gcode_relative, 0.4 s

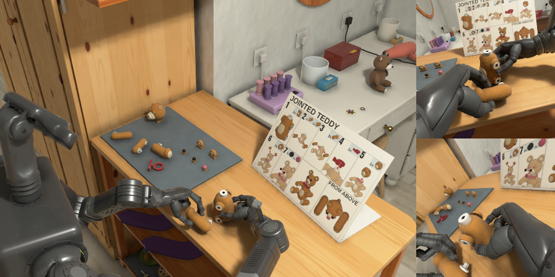R 548 18 46, -49 76 -42, 84 54 0, 30, tips 15 15 124, 16 75 126, 6 45 63, -10 43 56, -22 42 51. L 442 38 43, 36 -41 -84, -92 -28 -26, 29, tips 15 -24 125, 24 -68 126, 6 -68 126, -11 -43 56, -22 -42 51. Base. Camera 27 -764 1028, 40 69 -61, 86 -51 -1

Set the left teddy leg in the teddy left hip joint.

T1 G91 G1 X0.0 Y0.0 Z0.0 A0.0 B0.0 C0.0 S15.1
T2 G91 G1 X10.1 Y-15.4 Z-15.4 A0.3 B-0.4 C14.1 S13.2
T2 M100 (thumb) 0.8 -1.6 0.1
T2 M100 (index) 0.0 1.2 -0.2
